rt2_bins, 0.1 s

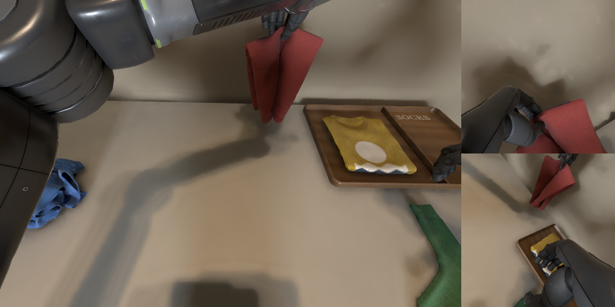R 359 -356 944, 1 0 -100, 91 42 0, 55, tips 15 12 124, 21 82 125, 4 82 125, -12 82 122, -28 84 109. L 683 -99 1059, 44 -2 -90, -90 3 -44, 0, tips 15 -44 122, 21 -59 125, 4 -58 126, -13 -52 122, -28 -54 110. Base. Head 0 36. Camera 198 25 1212, 66 -2 -76, 0 -100 2

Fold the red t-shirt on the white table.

0 128 128 128 128 128 128 109 128 128 128 128 128 128 128 128 128 128 128 128 128 128 128 130 128 125 128 126 128 255 128 128 128 128 128 128 128 128 128 128 128 128 128 128 128 128 128 128 128 128
